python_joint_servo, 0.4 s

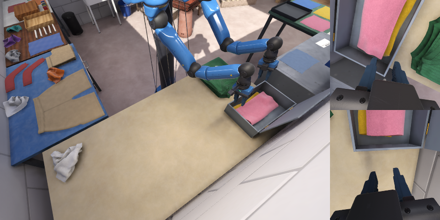R joints -8 44 82 -2 -111 -83, 687 -133 1032, 24 -1 -97, 97 0 24, 35. L joints -7 44 82 -2 -112 -83, 687 146 1031, 24 -1 -97, -97 0 -24, 35. Torso joints 667. Base. Camera 780 -775 1792, -41 32 -85, 68 73 -6
right.servo_j([-0.145, 0.766, 1.422, -0.041, -1.945, -1.448])
right.gripper.move(0.035)
left.servo_j([-0.126, 0.760, 1.432, -0.026, -1.947, -1.456])
left.gripper.move(0.035)
torso.move(0.667)
base.move(0.000, 0.000, 0.000)

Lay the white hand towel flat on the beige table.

right.servo_j([-0.141, 0.761, 1.433, -0.038, -1.948, -1.450])
left.servo_j([-0.131, 0.759, 1.438, -0.030, -1.951, -1.454])
base.move(-0.017, -0.046, -0.135)
